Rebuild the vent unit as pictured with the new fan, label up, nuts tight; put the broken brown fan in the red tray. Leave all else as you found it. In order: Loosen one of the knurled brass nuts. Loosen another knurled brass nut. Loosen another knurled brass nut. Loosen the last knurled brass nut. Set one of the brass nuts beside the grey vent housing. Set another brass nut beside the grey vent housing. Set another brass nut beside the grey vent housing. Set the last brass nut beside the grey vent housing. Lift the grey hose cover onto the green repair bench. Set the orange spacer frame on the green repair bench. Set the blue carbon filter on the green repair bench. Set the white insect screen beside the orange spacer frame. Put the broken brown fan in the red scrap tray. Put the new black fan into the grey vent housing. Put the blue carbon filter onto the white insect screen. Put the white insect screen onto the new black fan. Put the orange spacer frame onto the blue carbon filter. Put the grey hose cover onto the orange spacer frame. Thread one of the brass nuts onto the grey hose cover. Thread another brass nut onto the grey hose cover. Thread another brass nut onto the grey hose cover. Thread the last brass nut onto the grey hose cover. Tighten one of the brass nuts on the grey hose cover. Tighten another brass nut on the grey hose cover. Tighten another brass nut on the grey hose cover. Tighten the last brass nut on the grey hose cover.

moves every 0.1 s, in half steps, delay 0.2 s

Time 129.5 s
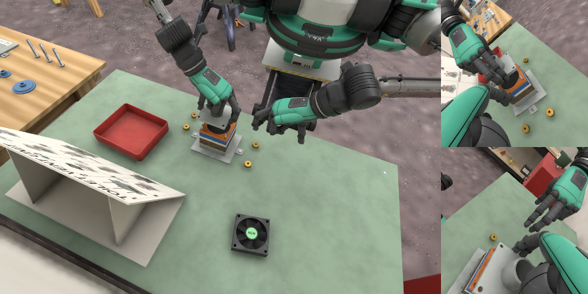C552 R502616368500600499592500460079t515499626i523594626m506594625r490542557l478541552e456574454 L544615350500600500592500461096t515512623i524395625m507394625r491459566l479461559e648568352

R396500574 L449502524
R393504576 L448502525
R394518575 L448504525
R396528574e514492553 L449502524
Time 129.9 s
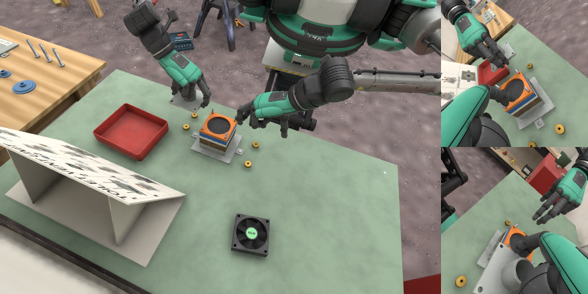C552 R479616385500600498591499460079t515499626i523593626m506593625r490543556l478542551e458569475 L532616356500600500592500461096t515512623i524395625m507394625r491459566l479461559e636567351

R395534572e514498540 L449502524
R397536571 L447502523
R398536573 L448502522e452492507
R398536573501498502500 L451500523
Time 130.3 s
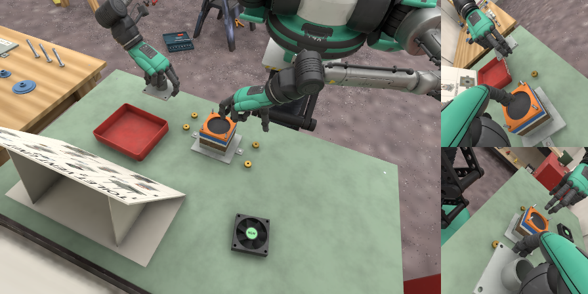C552 R456623401500600498592499460079t515499626i523593626m506593625r490543556l478542551e461568485 L520617361500600500592500461096t515512623i524395625m507394625r491459566l479461559e625568351

R401540569 L459500521
R409546563 L464502518
R441550542 L469502514
R472552519 L476500510
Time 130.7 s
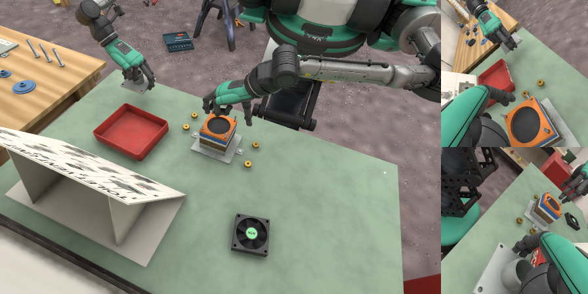C552 R437631414500600498592499460079t515499626i523593626m506593625r490543556l478542551e462567486 L512617365500600500592500461096t515512623i524395625m507394625r491459566l479461559e617566352

R491534505 L488500506
R498510501
hold
hold
